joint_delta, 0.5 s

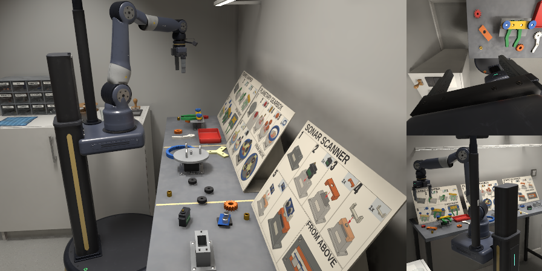R joints -25 17 79 0 84 25, 428 175 278, 0 0 -100, 0 -100 0, 110. Torso joints 513. Base. Camera -73 -1557 529, 32 89 -33, 94 -35 -1

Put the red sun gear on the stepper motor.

R526534502499464493500
